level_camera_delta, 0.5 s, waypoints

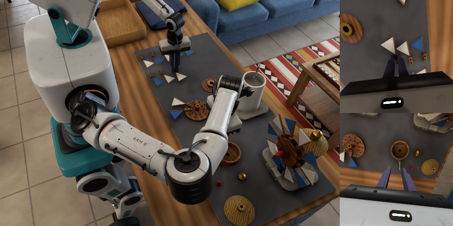R 155 789 490, 0 100 0, 38 0 -92, 38. L 16 900 952, 0 100 1, -96 0 -26, 11. Base. Camera 1770, -1 79 61, 100 1 0

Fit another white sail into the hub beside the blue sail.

R501501499 L534490357500571500489
